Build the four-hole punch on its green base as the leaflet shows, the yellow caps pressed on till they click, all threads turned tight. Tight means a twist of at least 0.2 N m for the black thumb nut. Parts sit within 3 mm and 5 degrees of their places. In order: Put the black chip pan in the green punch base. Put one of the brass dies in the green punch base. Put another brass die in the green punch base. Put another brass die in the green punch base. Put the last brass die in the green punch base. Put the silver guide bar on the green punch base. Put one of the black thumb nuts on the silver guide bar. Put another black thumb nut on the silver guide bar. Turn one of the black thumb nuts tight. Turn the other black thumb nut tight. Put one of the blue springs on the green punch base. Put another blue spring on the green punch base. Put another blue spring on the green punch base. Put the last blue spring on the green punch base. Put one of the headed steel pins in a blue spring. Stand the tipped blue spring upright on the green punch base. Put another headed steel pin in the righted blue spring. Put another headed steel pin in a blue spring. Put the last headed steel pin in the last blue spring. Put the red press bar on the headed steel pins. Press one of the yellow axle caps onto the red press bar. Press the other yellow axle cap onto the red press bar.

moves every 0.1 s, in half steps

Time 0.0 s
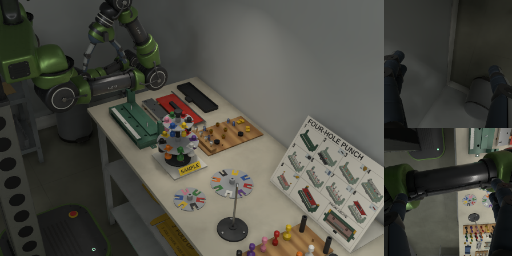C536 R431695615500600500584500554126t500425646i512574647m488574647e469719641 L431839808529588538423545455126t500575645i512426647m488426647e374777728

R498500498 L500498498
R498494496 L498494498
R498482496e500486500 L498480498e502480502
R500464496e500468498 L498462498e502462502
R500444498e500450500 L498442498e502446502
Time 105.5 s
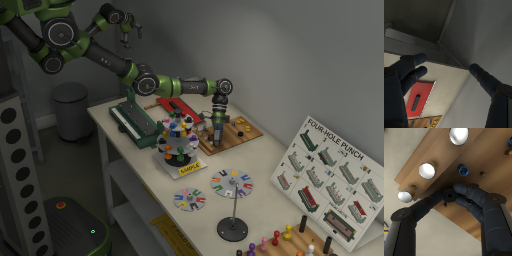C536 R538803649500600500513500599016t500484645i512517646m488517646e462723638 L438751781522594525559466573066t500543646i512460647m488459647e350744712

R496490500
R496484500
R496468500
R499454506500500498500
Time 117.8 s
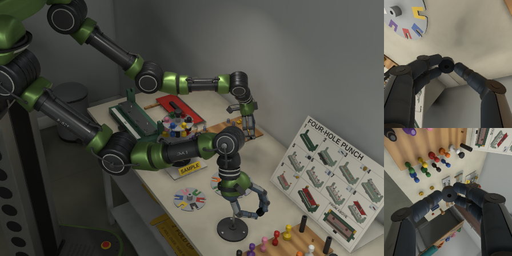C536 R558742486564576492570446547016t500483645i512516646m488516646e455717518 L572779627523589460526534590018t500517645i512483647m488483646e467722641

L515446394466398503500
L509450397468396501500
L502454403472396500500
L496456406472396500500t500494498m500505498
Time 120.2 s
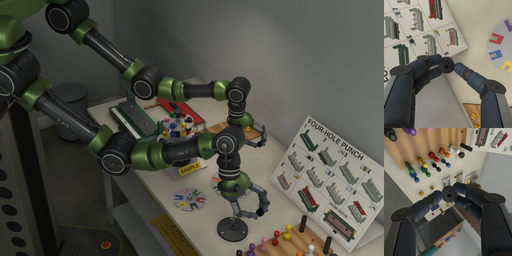C536 R558742486564576492570446547016t500483645i512516646m488516646e455717518 L572759589564577491425564514018t500517645i512483647m488483646e468716620

R498456502e504452500 L496456502e506448499
R498440502e506440499 L496440502e506438499
R496426502e508432499 L496426502e508432497
R496428502e506432499 L496428502e508430497
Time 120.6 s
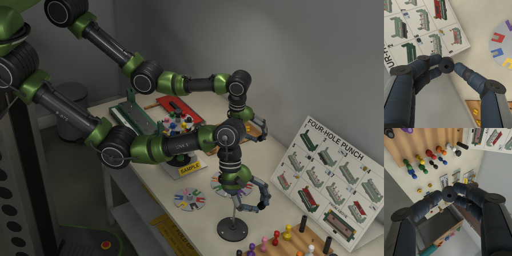C536 R558734486564576492570446547016t500483645i512516646m488516646e455710518 L572751590564577491425564514018t500517645i512483647m488483646e468709620

R496428500e506432499 L498428502e506430497
R498436500e506434499 L498436502e506432497
R498440500e504436500 L498440502e506434497
R498442502e504436500 L496442502e506434497
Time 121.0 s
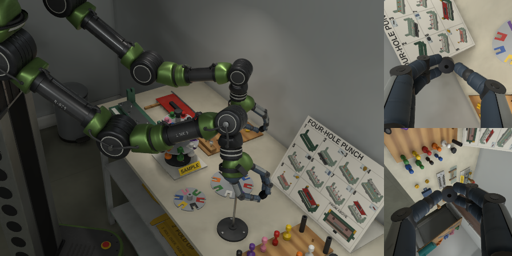C536 R558724486564576492570446547016t500483645i512516646m488516646e455700518 L572741590564577491425564514018t500517645i512483647m488483646e468699620

R496438502e504436500 L496440502e506432497
R496438502e504434500 L496438502e504432498
R496436502e504434500 L496438500e506432497
R496436502e504434500 L496436500e506432497
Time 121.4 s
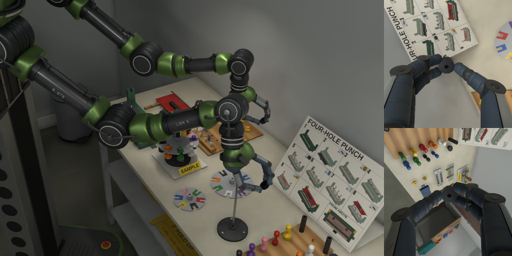C536 R558714486564576492570446547016t500483645i512516646m488516646e455691518 L572732590564577491425564514018t500517645i512483647m488483646e468690620

R498438502e504434500 L496438500e506432497
R498438502e504434500 L496438502e506432499
R498446502e502436500 L498446502e506432499
R496456502e502444500 L496458502e504440500
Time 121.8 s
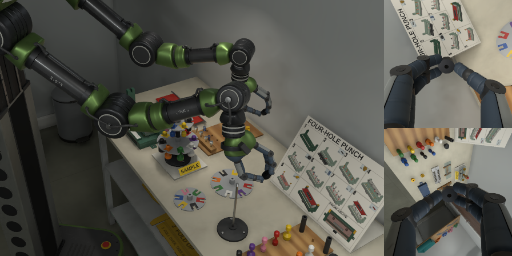C536 R558705486564576492570446547016t500483645i512516646m488516646e455682518 L572722589564577491425564514018t500517645i512483647m488483646e468681620

R496472502 L496474502
L496486502
hold
hold
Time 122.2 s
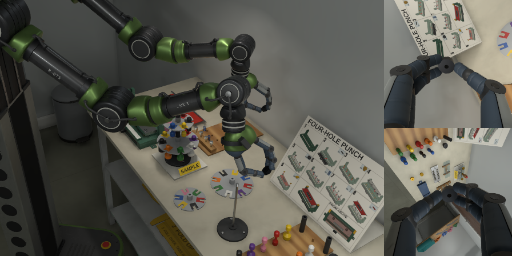C536 R558702486564576492570446547016t500483645i512516646m488516646e454678518 L572720589564577491425564514018t500517645i512483647m488483646e468677620

hold
Rt500509497i500494497m500495498 B499501505
B496504515
B493507528
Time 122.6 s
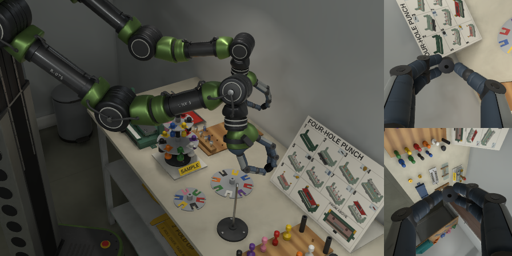C536 R560703491564576494569446548016t500484645i512516646m488517646e455678520 L571720595564577493424564512018t500517645i512483647m488483646e467677623

B489510541
B486512552
B483515562
B481517570
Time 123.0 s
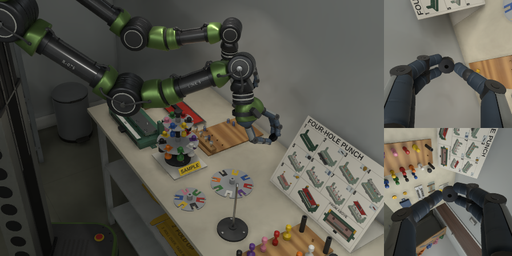C536 R568702529564576503561446559016t500484645i512516646m488517646e460678538 L563720633564577503423564500018t500517645i512483647m488483646e457677641

B479518576
B478518580
B478518582
B478518581
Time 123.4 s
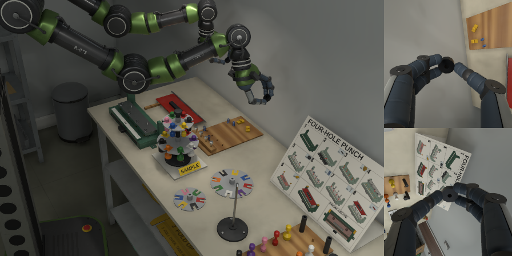C536 R569702584562576518546446571016t500484645i512516646m488517646e462678568 L541720684562577517425564483018t500517645i512483647m488483646e436677668

B479518578
B481517573
B483515565
B485513556
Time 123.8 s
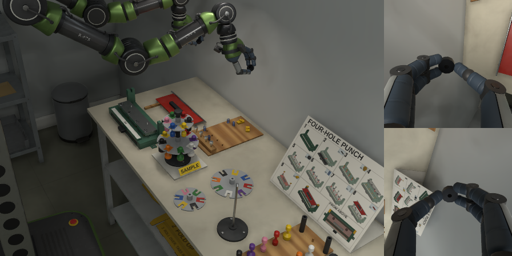C536 R560702632557576530531447579016t500484645i512516646m488517646e458678596 L512720724557577529430564468018t500517645i512483647m488483646e412677688

B488511545
B491508534
B495505520
hold
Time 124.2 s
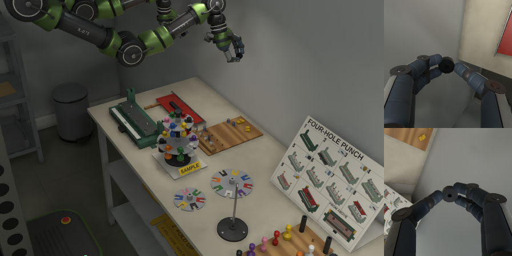C536 R553702651555576534524446581016t500484645i512516646m488517646e453678609 L497719739555576534434564462018t500517645i512483647m488483646e398676696

hold
hold
hold
hold
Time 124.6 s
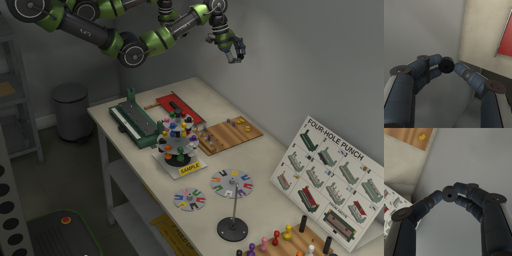C536 R554702650554576535524446581016t500484645i512516646m488517646e453678609 L498720739554577534433564462018t500517645i512483647m488483646e398676696

hold
hold
hold
Lt500495499i500506498
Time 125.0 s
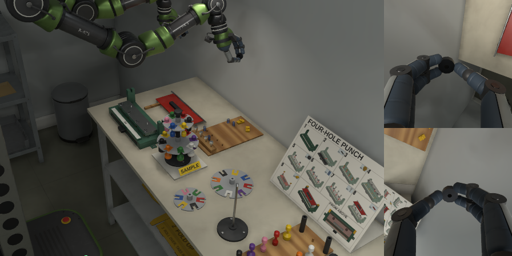C536 R553702651555576535524446581016t500484645i512516646m488517646e453678609 L498719739555577534433564462018t500517645i512483647m488483646e398677696

hold
hold
hold
hold
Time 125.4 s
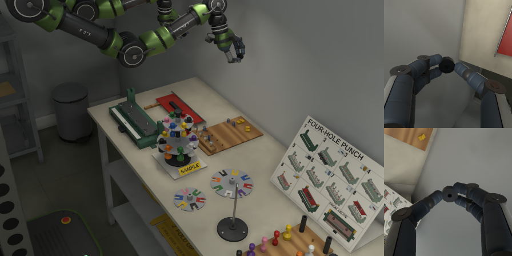C536 R554702650554576535524446581016t500484645i512516646m488517646e453678609 L498720739555577534433564462018t500518646i512483647m488483646e398676696

R475520508500496504500 L477518486498484496500
R453546516499490508500 L459540469493466493500
R424580529495484514500 L437568445488440483500
R403602536489478517500 L426582432484420475500
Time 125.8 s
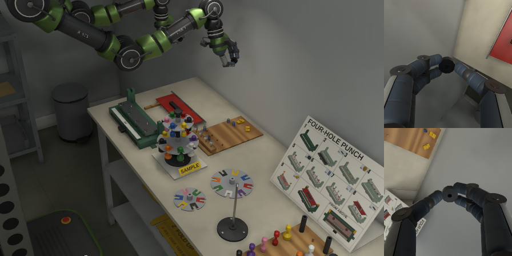C536 R549708652551578536523448582016t500484645i512516646m488517646e450681609 L494724736552576540441565452018t500518646i512483647m488483646e394683693

R389616544484474519500 L415590427479406470500
R382620546478472520500 L408590430475400468500
R378620549471470519500 L402588436469398469500t500493498i500507498m500505498
R376620549469470517500 L399588442465398471500t500492497m500506498
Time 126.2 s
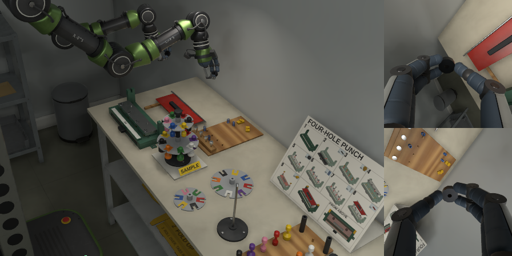C536 R529729660535588533514461591016t500484645i512516646m488517646e441689611 L479740724537574556491563422017t500518646i512483647m488484646e378699684

R371618545467470513500 L399588448459398471500i500508497
R369616539465470511500 L397588451458398476500
R364612534465468509500 L399588450454400478500
R362612528467470509500 L401586450452400480500
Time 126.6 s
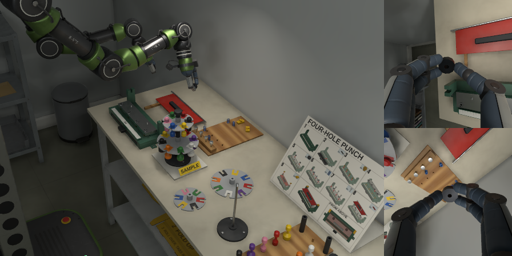C536 R509747666525595521500479598016t500484645i512516646m488517646e431694614 L463754716517583553542542420017t500517645i512483646m488484646e364707679

R361612520471470511500 L405586450450402480500
R361612514473474510500 L412586451448402482500
R360610504477476512500i500494499m500494498 L417586451448402484500
R361612498481480516500 L426586452447402487500
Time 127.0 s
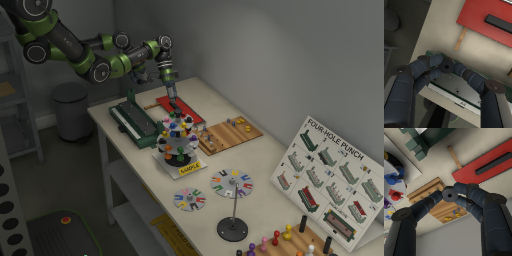C536 R487765668518598509487493599016t500484645i512517646m488517646e420700615 L449768708502594533582517445017t500517645i512483646m488484646e351712676

R362612488486486519500 L436588453447402487500
R366610483488492523500 L446588456449404488500
R382598482492498525500 L463582461457414490500
R404578482496502524500 L477570470467430493500
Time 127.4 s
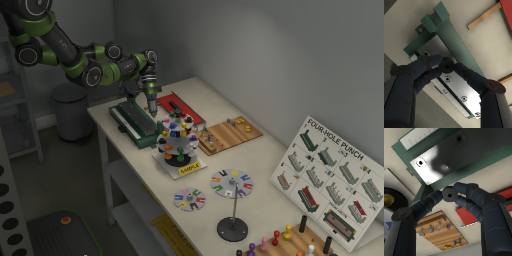C536 R467782666506600504483497599016t500484645i512517647m488517646e412703613 L441782701498600507599503489017t500517645i512483646m488484646e343714674

R439550487498504518500 L488548479479454494500
hold
L497510494496490498500
L498502496
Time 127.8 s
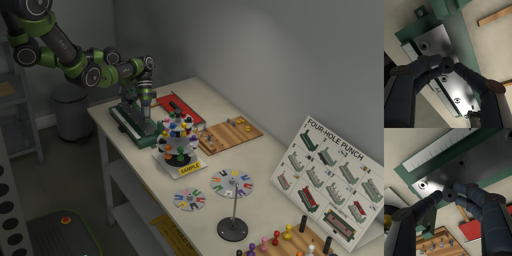C536 R461787665500600503485497599016t500484645i512517647m488517646e411704613 L440786699499600500600501505017t500517645i512483646m488484646e341714674

hold
R498498498
hold
hold
R500500498 L500498498
R500500496
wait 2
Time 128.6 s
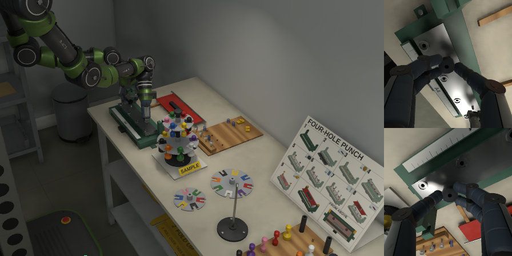C536 R461787665500600503485497599016t500484645i512517647m488517646e411704613 L440786699499600500600501505017t500517645i512483646m488484646e341714674

hold
hold
R502500500498500500500 L502502500
R502502502496500502500 L504504500498500498500
R504504502 L504506500
